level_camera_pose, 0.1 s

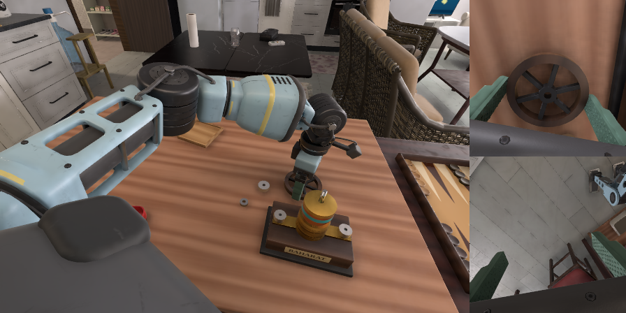R 335 234 -505, 0 100 0, -77 0 64, 110. L 186 457 405, 1 100 0, -52 0 -85, 99. Base. Head 40 42. Camera 1286, 0 67 74, 100 0 0
R584559124500600500423500564110 L546614351501600500448500415099 B500500500 E500500

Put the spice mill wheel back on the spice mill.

L546603351501600500448500415089
